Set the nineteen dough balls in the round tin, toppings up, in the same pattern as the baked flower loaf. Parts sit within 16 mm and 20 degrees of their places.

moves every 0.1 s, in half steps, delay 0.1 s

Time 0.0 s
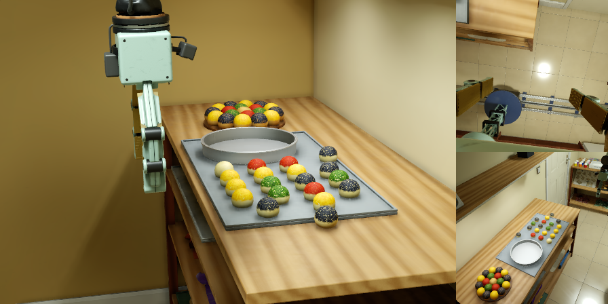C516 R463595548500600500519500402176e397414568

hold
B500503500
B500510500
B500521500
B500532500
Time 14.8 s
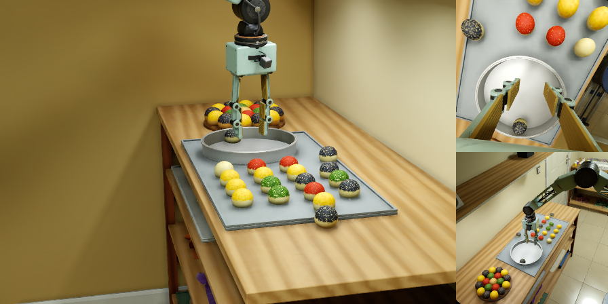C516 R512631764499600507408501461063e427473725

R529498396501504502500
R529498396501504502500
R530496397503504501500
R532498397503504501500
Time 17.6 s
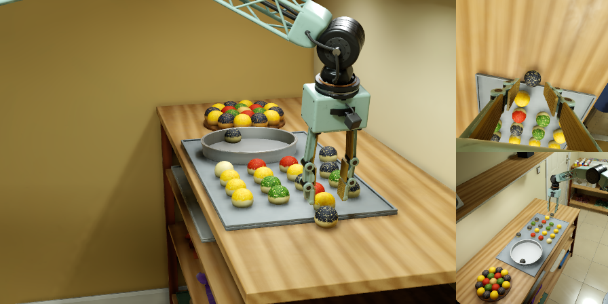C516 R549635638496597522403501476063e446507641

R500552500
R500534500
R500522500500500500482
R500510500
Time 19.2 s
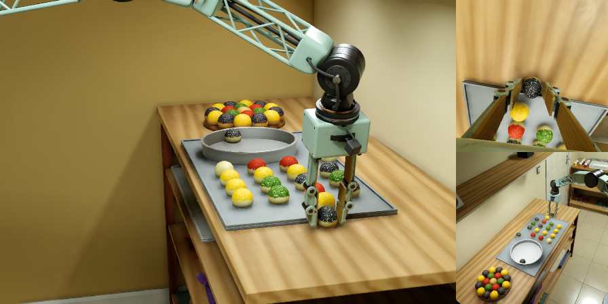C516 R549648638495597522403501476054e448516641

hold
hold
R500500500500500500489
hold
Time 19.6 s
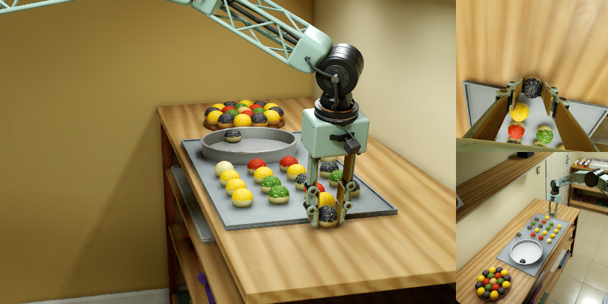C516 R549648638496597522403502476046e448515641

hold
hold
hold
hold
R500482500500500500497
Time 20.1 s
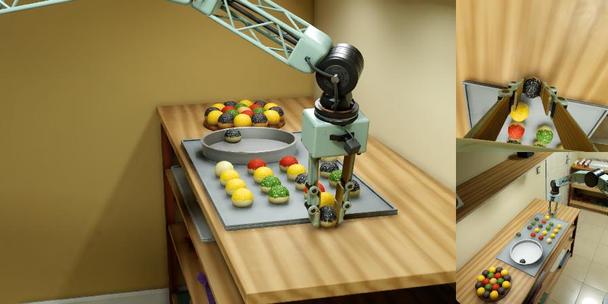C516 R549648638496597522403502476042e448515641

R500460500500500500508
R499434503
R497426514
R488442550496498501500
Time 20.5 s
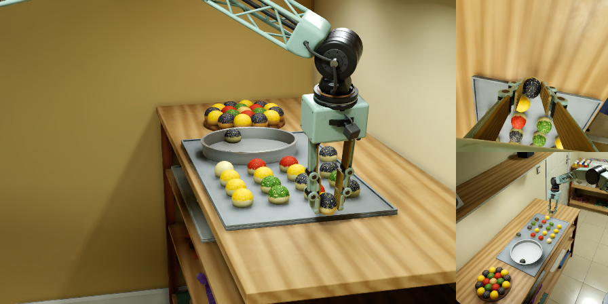C516 R549638639497597522403503476042e446509641

R482468585494496502500
R478486606494494500490
R477486609494494500500
R476486607496494500500
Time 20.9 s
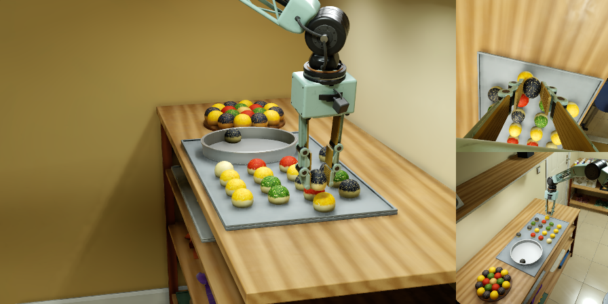C516 R545631657497598518404502473041e444495652

R477492604496494500500
R475494605496494501505
R478492606496494501500
R476494607496494500500
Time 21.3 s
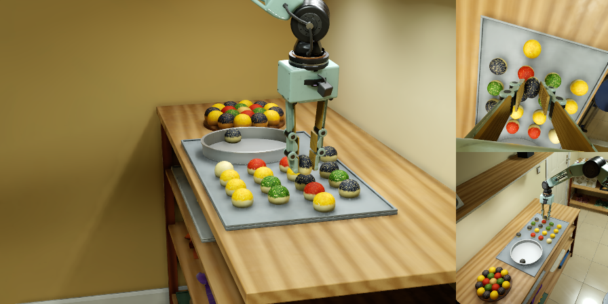C516 R540629680497599514405502469042e442484668

R478496606496494500496
R476496607496496500500
R477498604496496500500
R475498605496494500500
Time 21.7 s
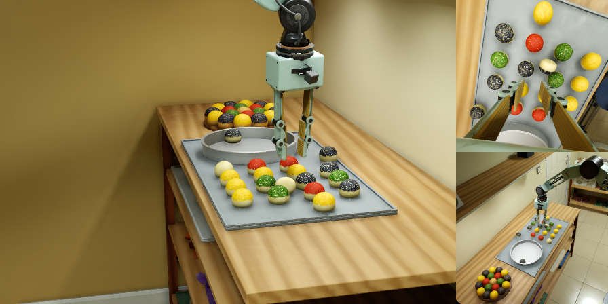C516 R535629701498599510406502466041e439479685

R478496606496494500500
R478500606496494500500
R476500607496494500500
R476502607497494499500
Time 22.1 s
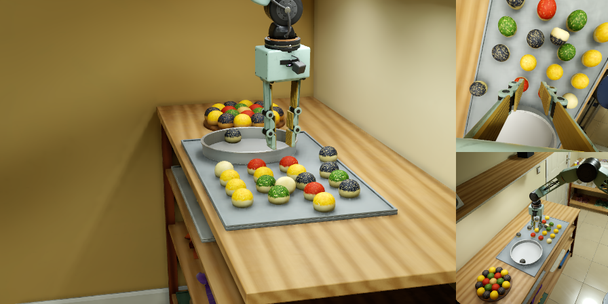C516 R529628727499600505408501462041e436477701

R478504606497496499500
R478506600495496498500
R479508593495496498500
R482508574497496499500
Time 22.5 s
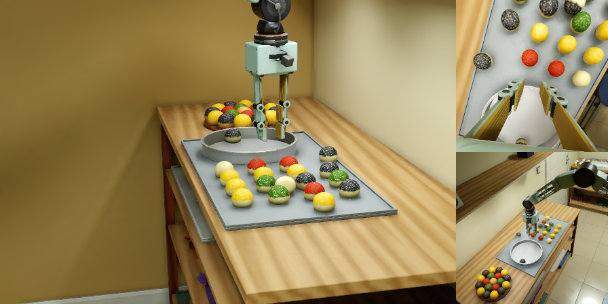C516 R524629750500600501409500458041e432478717

R491510551500496500500
R495508526
R499502507
hold
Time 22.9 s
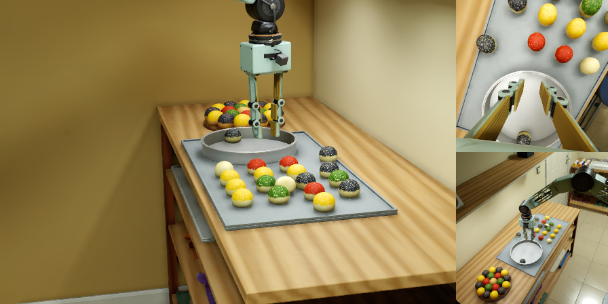C516 R522631759500600499410500456041e431480726

hold
R500502500
hold
hold
hold
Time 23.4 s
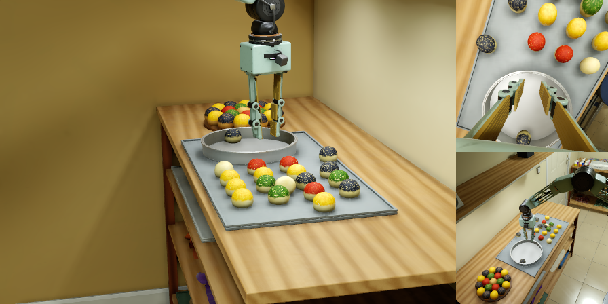C516 R522631759500600500410500456041e431480725

hold
R491500484502502499523
R481498464504504500500
R469492444509506501500
R462492431509508501500
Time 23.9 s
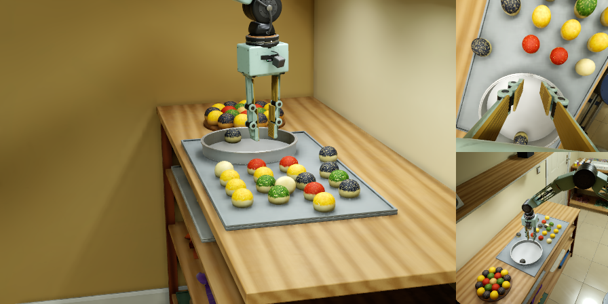C516 R520631754500600502409501458049e430477723

R452492418512510502500
R449492411512512504500
R447492405512512504500
R447494405512510504500
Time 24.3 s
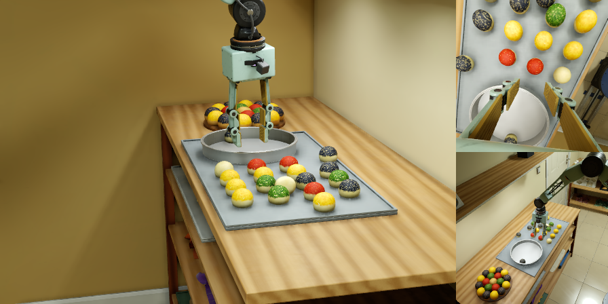C516 R509629736502599511406505466064e427464709

R447496405513510506500
R447496407513512506500
R447498407512512504500
R447498407510510504500
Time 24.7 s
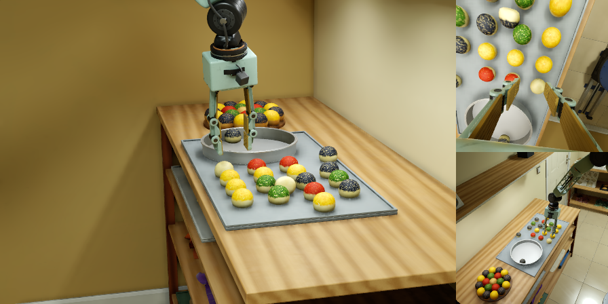C516 R497628715503598521403508475064e424453691

R447498407511510506500
R447498407513510506500
R447498405512510504500
R447500407512510504500
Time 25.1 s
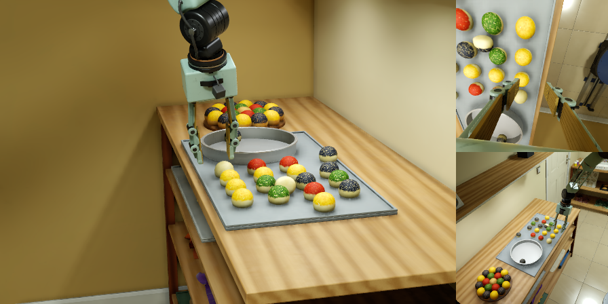C516 R486628694504595530402509484064e421448673

R448500409512510504500
R447500407510510504500
R445502406510510504500
R445504408512510504500
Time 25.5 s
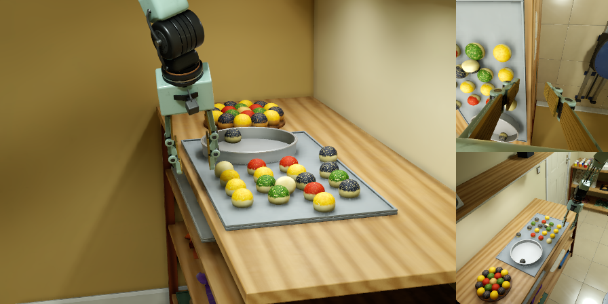C516 R474628674506592539401509493064e417445653

R447502407512510504500
R447502407512510504500
R447502407512510504500
R447504407510512504500
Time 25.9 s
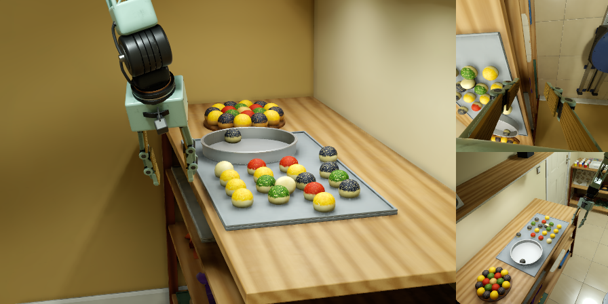C516 R462628653509588547400509503064e412445632

R447504407510512504500
R447504407512510504500
R447506405512510504500
R447506407512510502500
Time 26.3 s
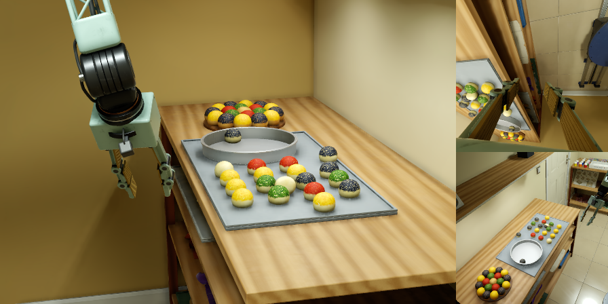C516 R451629632512583555401507513064e405448610

R448506409512510502500
R447508407512510502500
R447508407512510502500
R448508409512510504500
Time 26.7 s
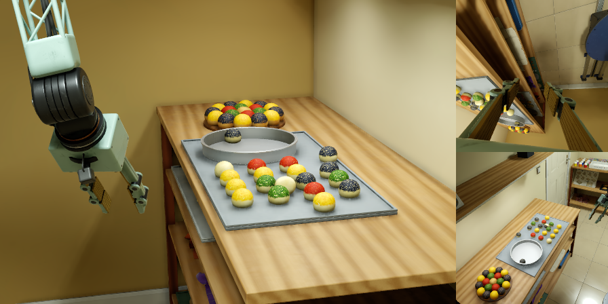C516 R439630611517577561402505521064e395453589

R451510412510510504500
R454512417510510503500
R463512435507508501500
R475510454505504502500
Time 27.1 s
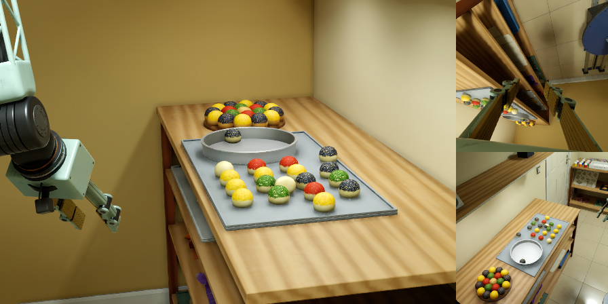C516 R428632593521572566404501529064e384461570

R487506479
hold
R501500504498500501500
hold
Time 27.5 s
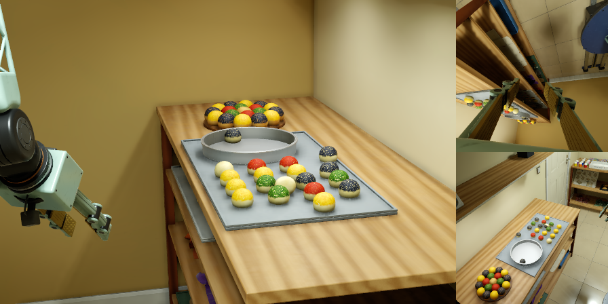C516 R426633588522570568405500531064e380464565

R503498503498500501492
R513496512497494499500
R528496526497488497500
R544496540495482498500
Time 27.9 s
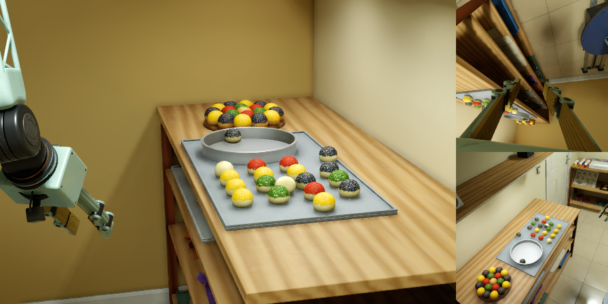C516 R428633590520571567404501528056e381463566

R557492555493476499500
R567492564492472497500
R572494570491470495500
R575494573491470495500
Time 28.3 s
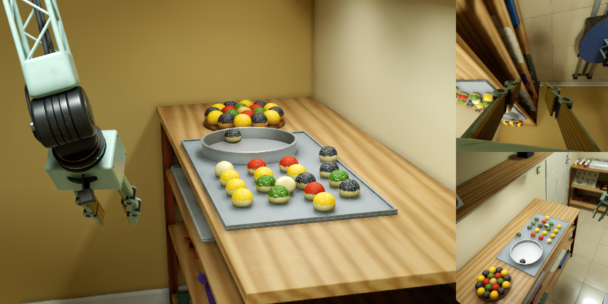C516 R439631601510574567401503512056e393462579

R575492573491470495500
R576494571491470493500
R576496571491470493500
R577498573493470494500
